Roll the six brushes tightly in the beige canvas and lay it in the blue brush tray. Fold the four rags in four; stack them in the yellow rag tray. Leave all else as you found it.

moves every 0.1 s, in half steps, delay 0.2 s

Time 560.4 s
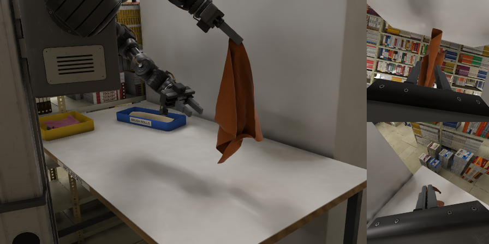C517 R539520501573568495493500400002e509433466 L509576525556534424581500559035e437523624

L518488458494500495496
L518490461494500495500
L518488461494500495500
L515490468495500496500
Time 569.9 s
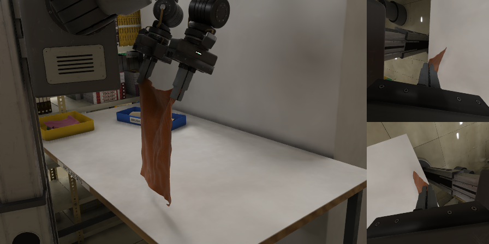C517 R493548455460589480421455459002e545456418 L467548508459589481581545538002e494456578

R488502494 L488502494
R492502496498500501500 L490502497
hold
hold
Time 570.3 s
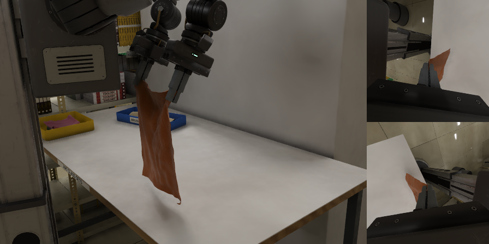C517 R491549454459589479421454459002e546458418 L465549506457588480580547538002e495458577

hold
hold
R498500501
R497500502 L500500503
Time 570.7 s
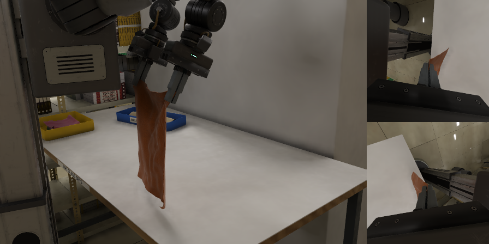C517 R490549453458588479422453460002e546458418 L464549506458588480580547538002e495458577

hold
hold
hold
R500500500
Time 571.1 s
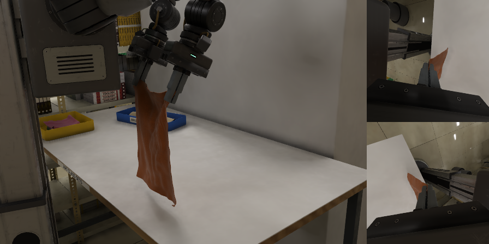C517 R490549454458588479421453460002e546458418 L464549506458588480580547538002e495458577

hold
hold
hold
hold
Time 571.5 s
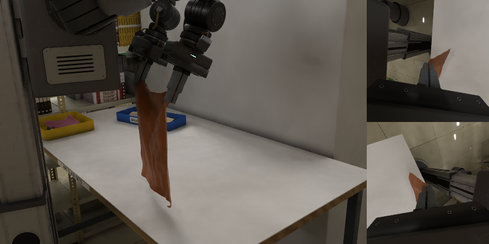C517 R490549454458588479422453460002e546458419 L464549506458588480580547538002e495458577

hold
hold
hold
hold
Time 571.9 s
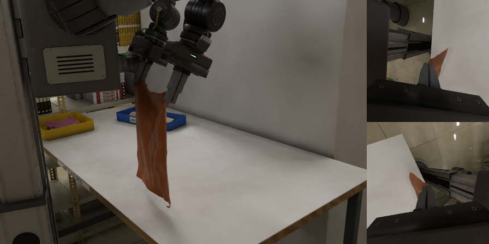C517 R490549454458588479421453460002e546458419 L464549507458588480580547538002e495458577

hold
hold
hold
hold
